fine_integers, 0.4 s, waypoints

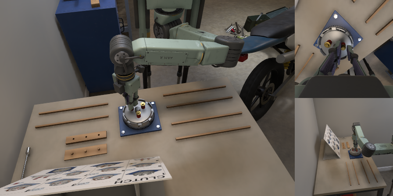R 623 -145 100, 0 0 -100, -59 -81 0, 17. Base. Camera 1059 -28 661, -63 -7 -77, -7 100 -4
62289,-14528,10018,29820,-9783,22,1694,0,0,0

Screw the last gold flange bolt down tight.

62493,-14508,10247,31223,3504,-48,1729,-16,15,2
